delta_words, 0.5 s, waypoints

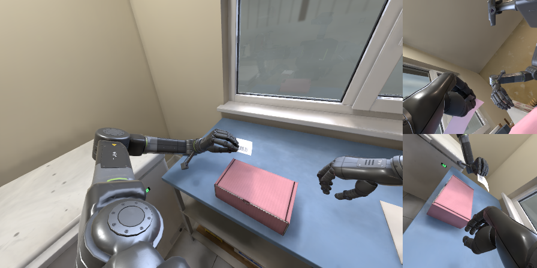R 314 380 227, -4 100 8, -68 -9 73, 10, tips 15 35 124, 21 59 125, 4 59 125, -13 60 122, -27 62 110. L 78 333 387, 92 15 -37, -6 97 24, 0, tips 15 -41 124, 21 -53 126, 4 -50 125, -12 -48 121, -28 -49 109. Base. Head 54 29. Camera 518, -6 55 83, 99 12 0

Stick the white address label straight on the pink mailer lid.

R left 11 up 4 away 38 tipnear 3 ccw 1 tipright 4 open 1t500500501i500500500m500500500r500500500l500499500 L right 36 down 13 near 101 tipaway 1 cw 14 tipleft 1 open 1t499493498i500505498m500502499r499500500 B500500501 E500500
